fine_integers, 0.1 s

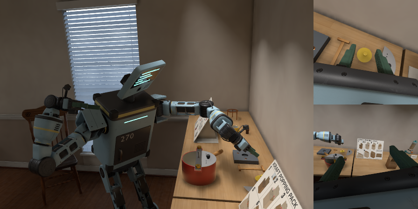R 254 -321 525, 81 58 -7, 57 -74 35, 110. L 683 421 171, 49 59 -65, 77 -64 0, 48. Base. Camera 1354 -791 838, -76 60 -27, 63 77 -5
25446,-32059,52480,-19161,-10280,-20073,11000,68281,42127,17058,-23205,-10987,-10763,4758,0,0,0

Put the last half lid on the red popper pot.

25463,-32041,52478,-19161,-10280,-20070,11000,68286,42117,17023,-23210,-10979,-10769,4758,474,559,-232
